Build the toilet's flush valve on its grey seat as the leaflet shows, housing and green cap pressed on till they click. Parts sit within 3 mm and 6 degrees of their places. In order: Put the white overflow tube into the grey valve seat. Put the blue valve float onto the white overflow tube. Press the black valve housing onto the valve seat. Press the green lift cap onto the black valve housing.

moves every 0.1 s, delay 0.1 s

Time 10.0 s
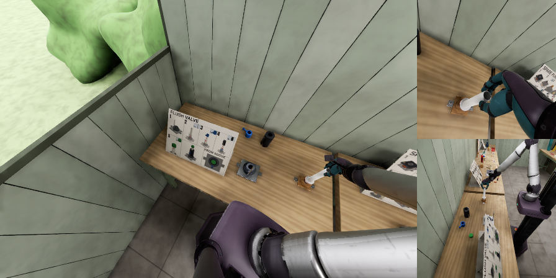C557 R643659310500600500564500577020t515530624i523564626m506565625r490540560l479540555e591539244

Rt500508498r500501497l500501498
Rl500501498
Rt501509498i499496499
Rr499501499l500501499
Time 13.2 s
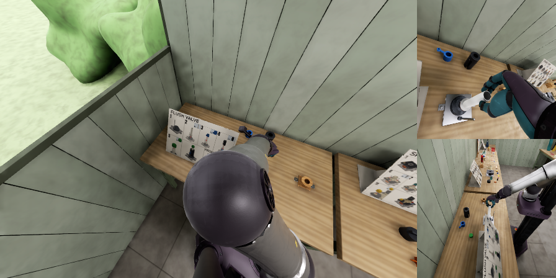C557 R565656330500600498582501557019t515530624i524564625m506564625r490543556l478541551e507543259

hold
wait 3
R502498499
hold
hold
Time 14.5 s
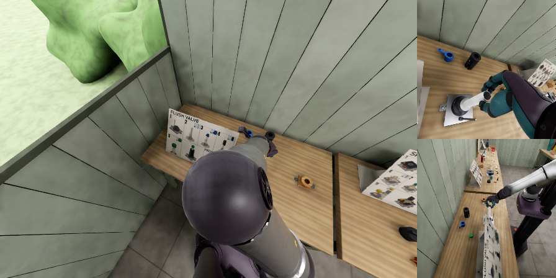C557 R564656330500600500582500558019t515530624i524564625m506564625r490543556l478541551e506544259

R501510499
R501511499
R500512499
R500512499
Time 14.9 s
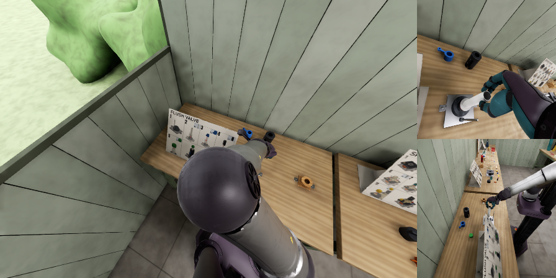C557 R565660330501600501582499558019t515530624i524564625m506564625r490543556l478541551e504546262

R500508499
hold
hold
hold
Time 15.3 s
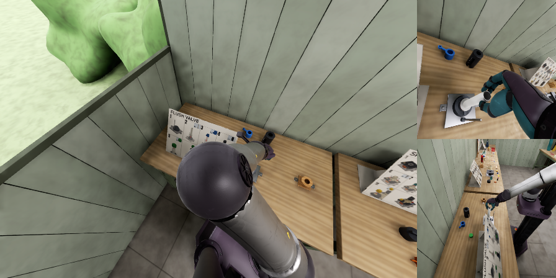C557 R564663330501600501582499558019t515530624i524564625m506564625r490543556l478541551e504548264

R501499499t500507499i500496499m500496499
Rt500502500i500499500m500499500
Rt500499500i500501500m500501500
Rt500497500i500504500m500503500
Rt500495500i500505500m500505500
Rt500494500i500506500m500506500r500498503l500499502
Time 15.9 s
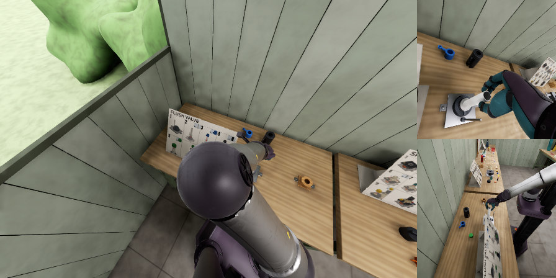C557 R565663330501600501582499558026t515527624i524568625m506567625r490543556l478541551e504548265

Rt500496500m500504500r500499503l501498505
Ri500502500r500498506l500499504
R500497499t500495500i500505500m500505500r500499504
R500488500t500491500i500509500m500509500l500500502
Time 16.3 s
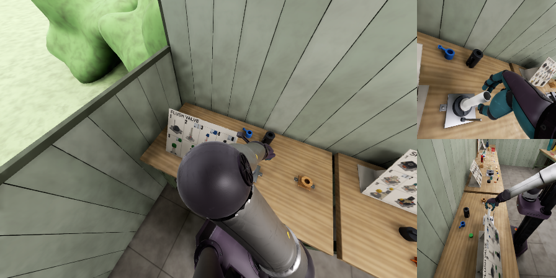C557 R565663330501600501582499558036t515522624i524573626m506572625r490541562l478540556e504548265

R500478501r500500502
R501466507r500500502
R501461514501499500500t500498500r500500502l500500502
R501468528501496501500r500500502
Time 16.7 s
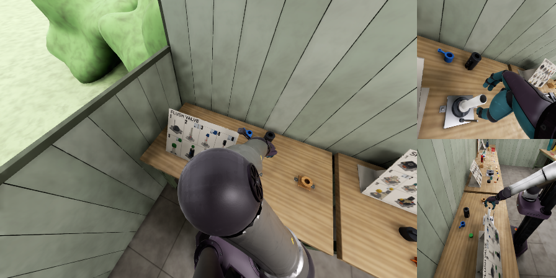C557 R565655332501600501582499558051t515514624i524580625m506580625r490541564l478540557e506544259

R502481539501493501500r500500502
R503499549501490501500l501500501
R503514555501488501500
R503525556502487502500
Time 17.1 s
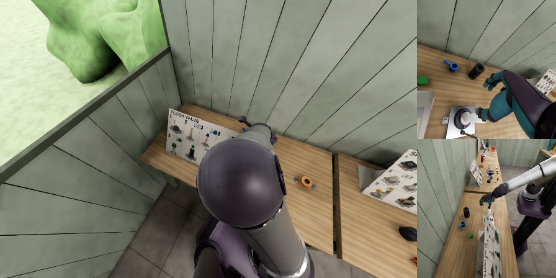C557 R565651344500600502577499564052t515514624i524580625m506580625r490541566l478540559e511542263

R504531556502487502500l500499501
R507533554502487502500
R509535553502487502500
R512536551502487503500
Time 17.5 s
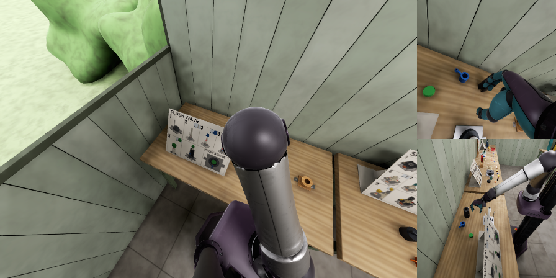C557 R566661363497600502566500575052t515514624i524580625m506580625r490541566l478539560e520548280

R513537550502487503500
R514539549502487503500
R513540548503488502500
R512541543502490502500
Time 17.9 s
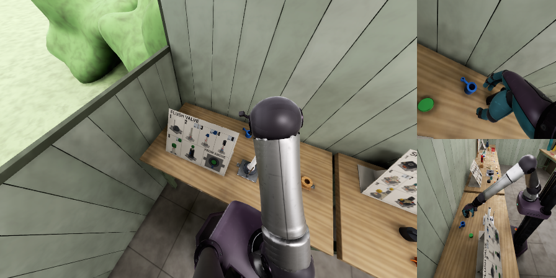C557 R570676383494600503553501585052t515514624i524580625m506580625r490541566l478539560e539559300

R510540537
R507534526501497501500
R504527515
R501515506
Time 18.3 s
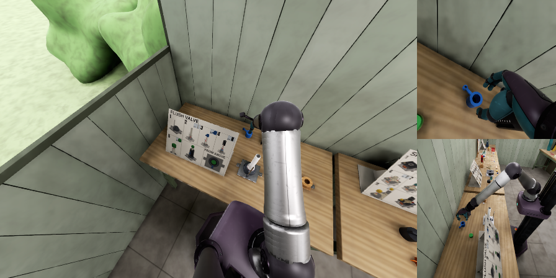C557 R572688393492600503548501588052t515514624i524580625m506580625r490541566l478539560e547571309

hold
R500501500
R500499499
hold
